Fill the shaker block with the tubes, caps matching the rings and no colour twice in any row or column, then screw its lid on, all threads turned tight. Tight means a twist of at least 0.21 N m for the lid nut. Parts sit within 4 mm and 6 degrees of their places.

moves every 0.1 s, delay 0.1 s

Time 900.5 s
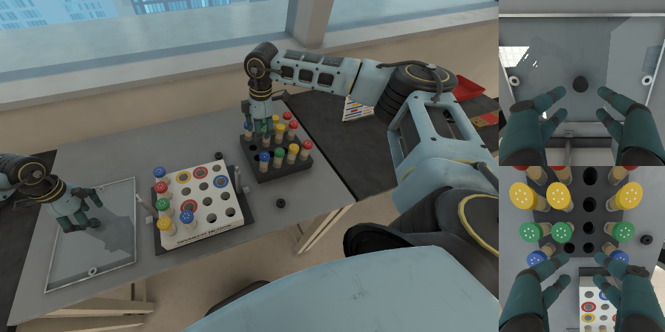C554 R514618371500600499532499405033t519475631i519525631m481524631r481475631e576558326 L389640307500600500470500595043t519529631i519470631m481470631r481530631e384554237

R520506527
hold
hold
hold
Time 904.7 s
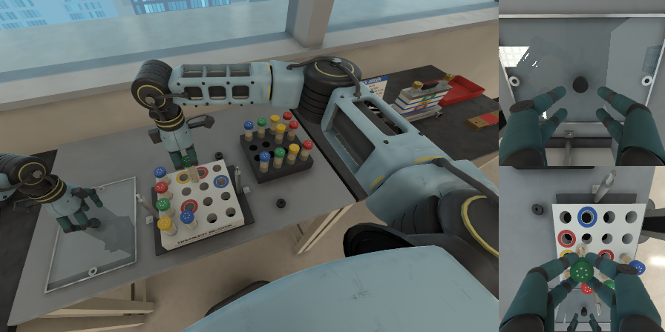C554 R460611332501600500532500405008t519488630i519512631m481511630r481489631e538556328 L390641307500600500470500595043t519529631i519470631m481470631r481530631e384554237

R483499484t499508497i500484493m500488495r500515494
Rt500506498i500487495m500490496r500512495
hold
hold
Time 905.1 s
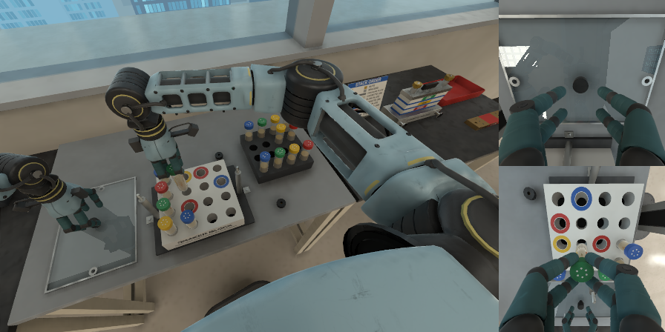C554 R453611327500600500532500405008t519488630i519512631m481512630r481489631e530557326 L390641307500600500470500595043t519529631i519470631m481470631r481530631e384554237

Ri500487494
hold
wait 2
R503499500
hold
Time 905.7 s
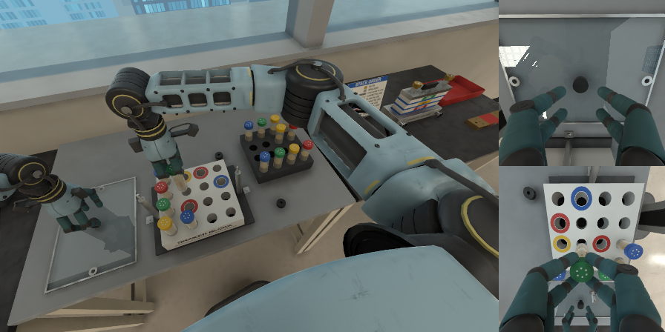C554 R453611327500600500532500405008t519488630i519512631m481512630r481489631e530557326 L390641307500600500470500595043t519529631i519470631m481470631r481530631e384554237

hold
hold
hold
R502509501
R503520502
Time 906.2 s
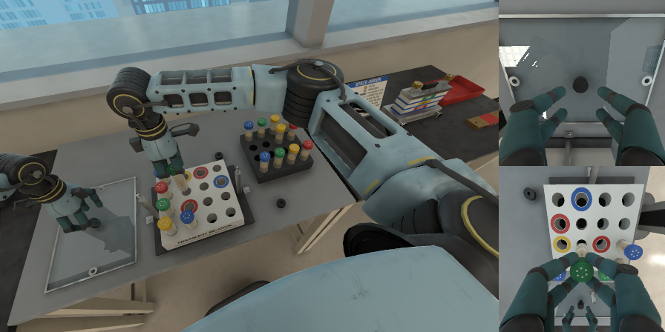C554 R454611327500600500532500405008t519488630i519512631m481512630r481489631e530557326 L390641307500600500470500595043t519529631i519470631m481470631r481530631e384554237

R504533502
R503539500
R502536500
R502528499t499507497i501485493m501488495r501514493
